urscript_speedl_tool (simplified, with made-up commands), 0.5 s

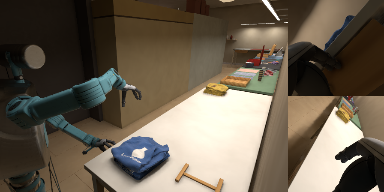R -83 371 934, 11 99 10, 75 -14 65, 96, tips 15 -12 123, 21 101 126, 4 106 125. L -209 694 868, 76 51 -40, -45 86 24, 84, tips 12 9 123, 24 -85 129, 4 -96 127. Base. Camera 1413, 0 34 94, 100 1 0

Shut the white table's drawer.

right: speedl(in_tool([0.000, 0.000, 0.000, 0.00, 0.00, 0.00]), a=5)
right: rq_move(0)
right: set_thumb([0.000, 0.000, 0.000])
right: set_index([0.000, 0.000, 0.000])
right: set_middle([0.000, 0.000, 0.000])
left: speedl(in_tool([-0.021, 0.037, -0.132, -0.06, -0.04, -0.03]), a=5)
left: rq_move(1)
left: set_thumb([0.002, -0.003, 0.002])
left: set_index([-0.005, 0.002, 0.001])
left: set_middle([0.000, -0.002, 0.000])
set_base([0.000, 0.000, -0.002])
